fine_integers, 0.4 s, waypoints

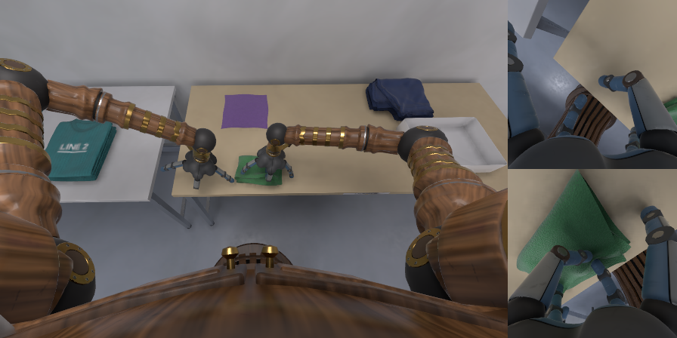R 531 -80 835, -6 7 -100, -99 8 7, 3, tips 0 -13 175, 116 0 177, 0 9 173, -116 0 177. L 500 229 890, 2 28 -96, 100 -8 -1, 40, tips 0 30 179, 145 0 158, 0 -30 179, -146 0 158. Base. Camera 102 -2 1704, 46 -1 -89, -3 -100 0
53060,-7990,83535,-21266,23003,1477,311,0,-1343,17528,11587,-19,17728,6,927,17324,-11600,-20,17704,49962,22944,89014,-21514,-19804,-3048,3959,0,2952,17859,14530,-9,15776,-33,-2966,17921,-14597,-1,15756,0,0,0

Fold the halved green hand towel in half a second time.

52660,-7978,83535,-21266,23007,1492,0,0,-968,17321,11640,-18,17667,4,529,17110,-11629,-19,17686,49990,22935,88978,-21522,-19817,-3039,3958,0,2960,17859,14563,-9,15747,-32,-2964,17826,-14615,7,15794,-26,-10,-1
